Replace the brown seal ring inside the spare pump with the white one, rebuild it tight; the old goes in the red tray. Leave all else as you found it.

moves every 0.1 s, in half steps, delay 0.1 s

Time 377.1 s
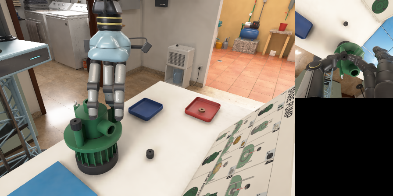C531 R479563360500599488491488401019t500479675i530594676m500521678r470594676e393419389

R500500500497596501500
R501498498499596502500
R501500498499598502500
R501500498499598502500e523510508
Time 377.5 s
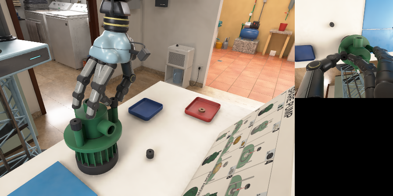C531 R479563360491599492429488431019t500478675i530594676m500520678r470594676e399421393

R499496497498596499500
R499494497500596496500
R498492499500570496500
hold
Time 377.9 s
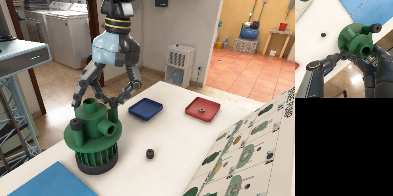C531 R479563360490599499401490492019t500478675i530594676m500520678r470594676e402423396

R500494500500506500500
hold
Rt500509497m500483494
Rt500504499m500492498
R500494500500498500500t500499500m500500499
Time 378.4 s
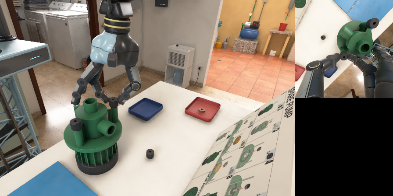C531 R479563360490600500400490499019t500478675i530594676m500520678r470594676e402423396

Rm500500499
R498496499500498500500m500501499
R497496501501472503500t500499500
R497496501499434506500t500498500m500502500
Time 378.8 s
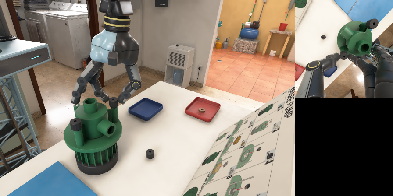C531 R479562360490600499400490498022t500476676i530594676m500522678r470594676e402422396

R497496501498410504500t500496499m500503500
R497498501499404502500m500503500e480494486
R497500501500402500500
R500500500500402500500t500499500i500509496r500509496
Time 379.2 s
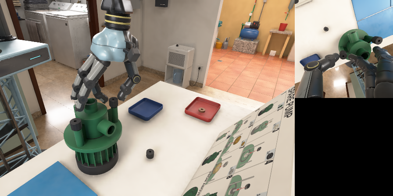C531 R479561360490599493418488445028t500473675i530594676m500524678r470594676e400422395

R499500502500404500500i500519490m500501500r500519490
R499498502500406500500t500500501i500520489r500520489
R497500501503410499500i500515490r500517489
R498500499504414500500i500509493r500512490e472494469
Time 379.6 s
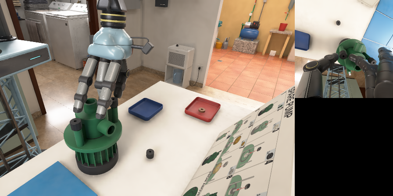C531 R479561360497599487474487404030t500472675i530611668m500525678r470611668e395420392

R498500499506416501500r500508493
R499500497508420502500i500506495r500506495
R499500497510422502500
R501500498509420504500i500505496
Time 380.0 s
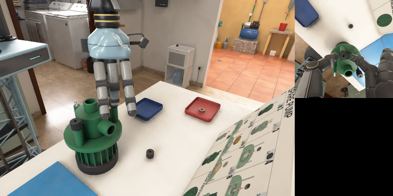C531 R479561360503600491534491406030t500472676i530617664m500526678r470623658e390419386

R501500498507416503500i500505496e484510453
R501500498504412502500i500505496
R498498499502408501500i500504496
R499498502500408500500
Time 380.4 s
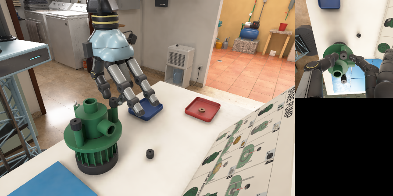C531 R479562360504600497582495443030t500472676i530622660m500526678r470624657e387421377

R500502500500408500500e483514452
R501502498502408501500
R499500497502408501500
R500500500502406501500
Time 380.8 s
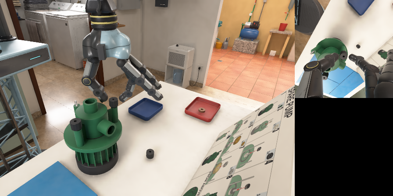C531 R479561360504600500600496507030t500472676i530624657m500526678r470624657e383423368

R499500502500404500500
R500500500500404500500e487528443
R500500500502404501500
R501500498502404501500
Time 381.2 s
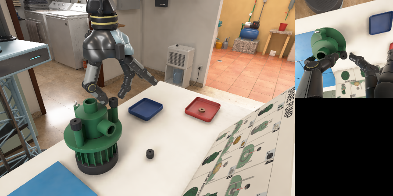C531 R479561360503600503572496569030t500472676i530624657m500526678r470624657e380428357

R501500498500404500500r500500499
R500500500500404500500
R499500502502402501500r500501499e494542442
R500504500502402501500
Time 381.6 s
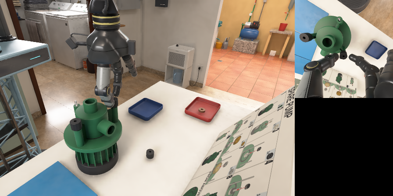C531 R479561360500600504509496599030t500472676i530625657m500526678r470623658e378435346

R501508498500404500500
R502508501500420500500
R502504501500454500500
hold
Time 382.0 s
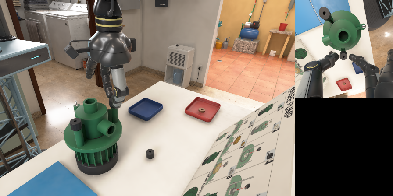C531 R479562360497600504445495583030t500472676i530625657m500526678r470625657e378444336

hold
R499500502
hold
Rt500501500m500499500
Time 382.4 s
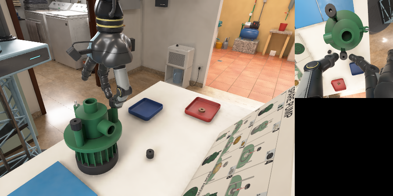C531 R479563360497600504440495580030t500472676i530625657m500526678r470625657e378444335

Rt500505500m500495500
hold
Rt500505500m500495500
Rt500499500m500495500
Rt500502499m500497499
Rt500507498i500496504m500491497r500496504
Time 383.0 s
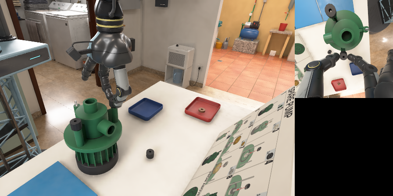C531 R479563360497600504440495580023t500475676i530625657m500521679r470625657e378444335

Rt500512496i500493506m500485494r500493506
R500500500500502500500t500513495i500493506m500483493r500493506
R500500500500532500500t500513495i500492506r500492506e498490510
R497500501500570500500i500492506r500492506
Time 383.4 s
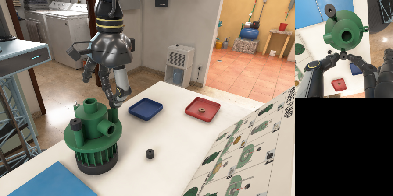C531 R479563360497600504442495581020t500477676i530618662m500520678r470619662e378444335

R499498502500594500500t500512496i500492506r500492506
R499498502500598500500i500492505r500492505
R499500502500598500500i500492505r500492505e503460550
R499498502500598500500i500492505r500492505
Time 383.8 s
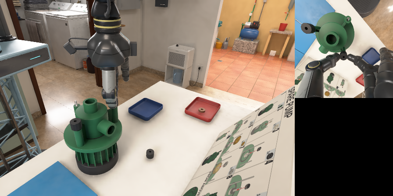C531 R479563360500600505504495600020t500477676i530608669m500520678r470609669e379437343

R499498502500598500500i500492505r500492505
R499498502500598500500e510466555
R497498501500598500500
R497500501500598500500
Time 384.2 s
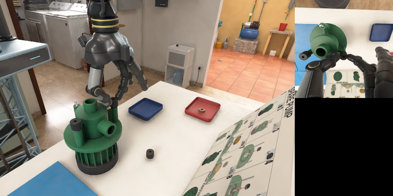C531 R479563360503600504569495572020t500477676i530600674m500520678r470600674e380430354

R499500502498596499500e513476552
R499500502499594502500
R499500502500594500500
R500500500500594500500
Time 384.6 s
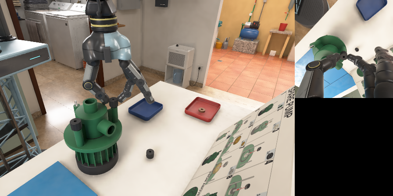C531 R479563360504600501599496511020t500478675i530599675m500520678r470600675e383425365

R500498500498594499500
R500500500500594500500
R500498500498592499500e514492535
R500498500498590499500
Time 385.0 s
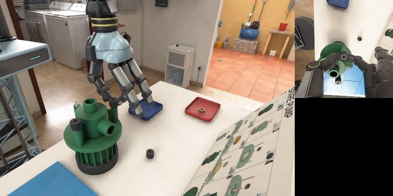C531 R479563360504600498584495445020t500477675i530599675m500520678r470600675e387421375

R500500500496588498500
R499500502493584497500
R499498502488580497500
R498498499490580498500
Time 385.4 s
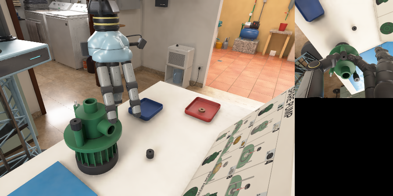C531 R479563360503600492535492407020t500477675i530599675m500520678r470600675e390420383

R498500499494582499500
R499500497496586500500
R499500497497590501500e526508519
R499500497497594501500
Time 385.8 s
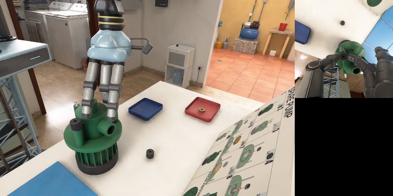C531 R479563360497599489475488404020t500477676i530599675m500520678r470600675e394420391

R499500497497596501500
R499500497499598502500
R499500497499598502500e523510508
R497500496500598500500
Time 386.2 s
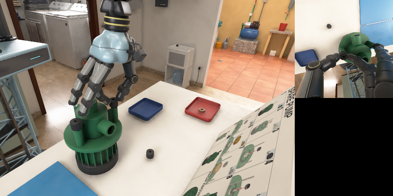C531 R479563360490599493419488443020t500477676i530599675m500520678r470600675e400422395

R496500498500598496500
R496500498500580496500
R496500498501542498500
hold
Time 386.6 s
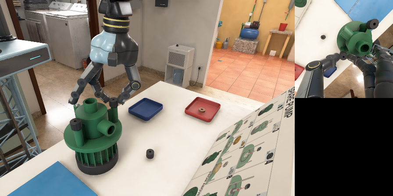C531 R479563360491600500400491501020t500477676i530599675m500520678r470600675e402422397

R497500501500500500500
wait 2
Rt500507498m500490497
Rt500501500m500499500
Rt500499500m500501500
R497500501502490501500
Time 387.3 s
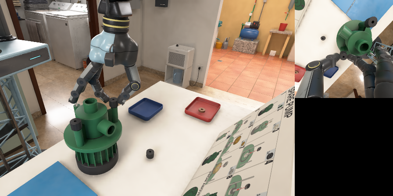C531 R479563360491600500400491502021t500476676i530599675m500520678r470600675e402422397

R497496501500458504500t500499500m500501500
R500492500499424506500m500501500
R501492503500406504500t500498499m500503500e486496487
R499496502499402502500t500498499e481492484
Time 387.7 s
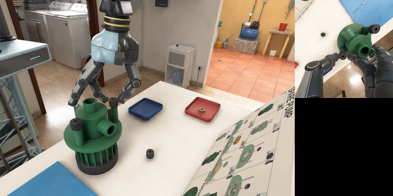C531 R479562360489599497404488475024t500474676i530599675m500521678r470600675e402422397

R498500499500402500500i500509494m500503500r500509494
R499500502500402500500t500499500i500514491r500514491
R499500502500404500500i500515490m500502500r500517488
R499498502501406498500i500515489r500515489
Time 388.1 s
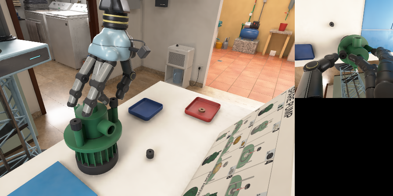C531 R479562360493599490444487418029t500472675i530606671m500524678r470606671e398421394

R497500501503410499500i500512491r500511491
R498500499504414500500i500509493r500508494e472496469
R499500497506418501500i500505496
R500498496508422502500r500502498
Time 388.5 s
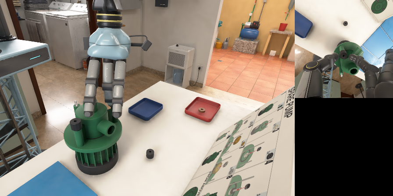C531 R479562360501599488507488401030t500472675i530623659m500526678r470622659e392419390

R501500498510424502500i500501499
R500500500509420504500r500501499
R500500500505414503500r500503497e484510453
R500500500504410502500r500503497
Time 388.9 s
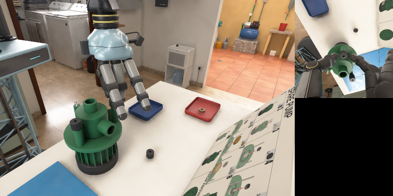C531 R479561360503600495561494421030t500472675i530624657m500526678r470620661e388420382

R498500499502408501500r500504496
R501500498502408501500r500503497
R500500500502408501500r500503497
R500500500500408500500r500503497e483516452
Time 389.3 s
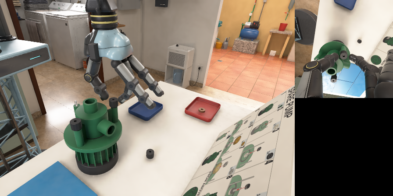C531 R479561360504600499597495475030t500472675i530624657m500526678r470620661e385422373

R500500500500406500500r500503497
R498500499502406501500r500503497
R500500500502404501500r500503497
R500502500500404500500r500507494
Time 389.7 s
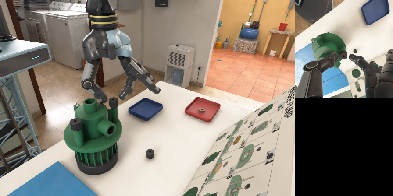C531 R479561360504600502590496542030t500472675i530624657m500526678r470618663e382425363

R500500500501402498500
R500500500502402501500r500507494e488534439
R501500498502402501500
R501502498500404500500
